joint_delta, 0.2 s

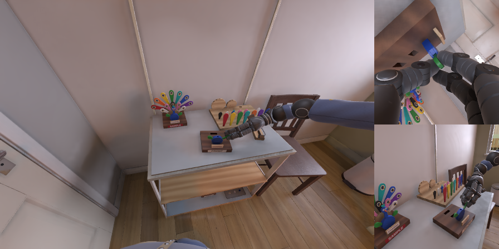R joints 105 60 -122 113 -21 49 12, 632 -142 857, -27 86 -42, -75 8 65, 0, tips 0 -7 176, 15 10 178, -15 4 176. Torso joints 511. Base. Camera 139 6 1335, 74 12 -66, 15 -99 -1

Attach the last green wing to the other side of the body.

R504497492502509497503500t500512495i500483492m500494498 B500500500
